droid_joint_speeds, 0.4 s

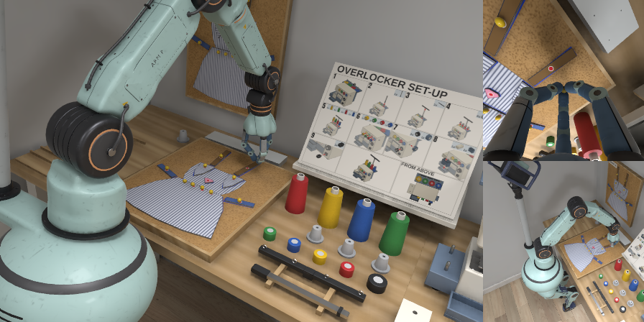R joints 11 32 101 0 35 64, 498 -103 53, 7 -4 -100, 26 -96 5, 5, tips 0 -10 146, 10 5 146, -9 6 146. Torso joints 262. Base. Camera -525 -574 668, 78 40 -49, 50 -86 9

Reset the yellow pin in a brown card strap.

[-0.05, -0.06, 0.08, -0.14, -0.18, -0.49, 1.00, 0.000, 0.000, 0.000, 0.000, 0.000, 0.000, 0.000, 0.000, 0.000, 0.000, 0.000, 0.000, 0.000]
